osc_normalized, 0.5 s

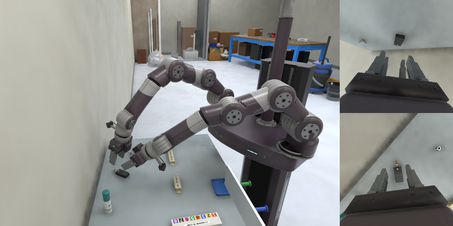R 565 -335 886, 14 -31 -94, -92 -40 -1, 49. L 535 -270 886, 31 -70 -65, 91 41 0, 58. Base. Camera 872 458 1467, -56 -72 -41, -79 61 -1

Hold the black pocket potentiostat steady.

[0.014, -0.034, -0.105, 0.000, 0.000, 0.000, 0.08, 0.023, -0.045, -0.117, 0.000, -0.001, -0.007, -0.23, 0.000, 0.000, 0.000]
